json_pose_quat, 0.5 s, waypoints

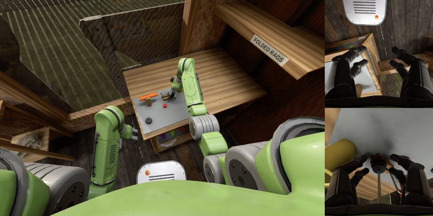R 584 -133 845, 9 16 -98, -87 50 0, 52, tips 18 -34 147, 18 34 147, -18 33 147, -18 -34 146. L 290 157 877, 0 0 -100, 0 100 0, 58, tips 18 37 147, 18 -37 147, -18 -37 147, -18 37 147. Base. Camera 98 -7 1515, 49 -5 -87, -10 -100 0
{"right": {"position": [0.584, -0.133, 0.845], "rotation": [0.082, -0.498, 0.862, 0.048], "gripper": 0.052, "thumb": [0.018, -0.034, 0.147], "index": [0.018, 0.034, 0.147], "middle": [-0.018, 0.033, 0.147], "ring": [-0.018, -0.034, 0.146]}, "left": {"position": [0.290, 0.157, 0.877], "rotation": [0.001, 0.000, -1.000, 0.002], "gripper": 0.058, "thumb": [0.018, 0.037, 0.147], "index": [0.018, -0.037, 0.147], "middle": [-0.018, -0.037, 0.147], "ring": [-0.018, 0.037, 0.147]}, "base": [0.000, 0.000, 0.000]}

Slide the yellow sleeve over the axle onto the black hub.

{"right": {"position": [0.589, -0.137, 0.956], "gripper": 0.056, "thumb": [0.018, -0.036, 0.147], "index": [0.018, 0.036, 0.147], "middle": [-0.018, 0.036, 0.147], "ring": [-0.018, -0.036, 0.146]}}
